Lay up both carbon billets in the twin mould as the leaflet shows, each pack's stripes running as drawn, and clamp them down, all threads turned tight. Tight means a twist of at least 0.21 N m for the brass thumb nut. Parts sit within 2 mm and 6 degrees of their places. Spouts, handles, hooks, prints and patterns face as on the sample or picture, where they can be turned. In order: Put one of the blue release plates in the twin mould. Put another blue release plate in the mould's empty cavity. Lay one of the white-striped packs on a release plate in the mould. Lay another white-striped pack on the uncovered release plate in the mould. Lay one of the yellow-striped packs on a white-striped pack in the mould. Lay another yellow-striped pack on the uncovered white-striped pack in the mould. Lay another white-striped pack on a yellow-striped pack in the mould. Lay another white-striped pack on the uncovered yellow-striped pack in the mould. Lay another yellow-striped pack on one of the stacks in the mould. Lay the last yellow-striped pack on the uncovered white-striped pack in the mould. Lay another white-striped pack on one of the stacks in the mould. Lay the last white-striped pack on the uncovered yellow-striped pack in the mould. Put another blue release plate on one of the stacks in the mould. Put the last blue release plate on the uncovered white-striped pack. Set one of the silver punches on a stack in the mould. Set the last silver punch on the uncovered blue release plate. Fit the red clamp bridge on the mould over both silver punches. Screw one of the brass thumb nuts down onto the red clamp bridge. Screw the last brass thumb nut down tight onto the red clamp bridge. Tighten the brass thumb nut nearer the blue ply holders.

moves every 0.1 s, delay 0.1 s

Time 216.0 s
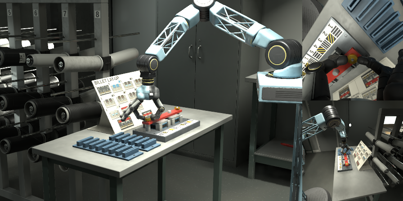C513 R496642767500600499401500488024t500475659i530624657m500522662r470624657e569507830

R499501500500511500500t500510492i500493506m500478485r500493506
R500500500500517500500t500513493i500492506m500478486r500492506e499496495
R501500500500523500500t500516493i500492506m500477488r500492506
R501500500500526500500i500492506r500492506e499492493
R500500500500527500500i500492505m500476487r500492505
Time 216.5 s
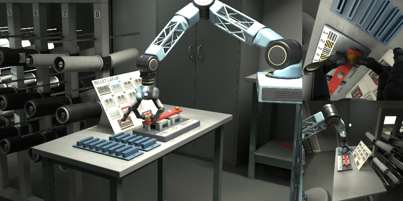C513 R496642767500600500402500522022t500476657i530614666m500520659r470613666e569504827

R500500500500526500500i500492505r500492505
R500500500500526500500t500515492i500492505r500492505e499492491
R500500500501526500500i500492505r500492505
R500500500500527500500i500492505r500492504e499492491
R500500500500527500500i500492504r500493503
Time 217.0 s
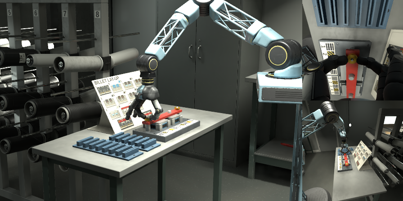C513 R496642767500600500424500565022t500476657i530601673m500520660r470600674e568499822

R500500500500525500500e499492492
R500500500500515500500r500497502
R500500500500506500500
hold
hold
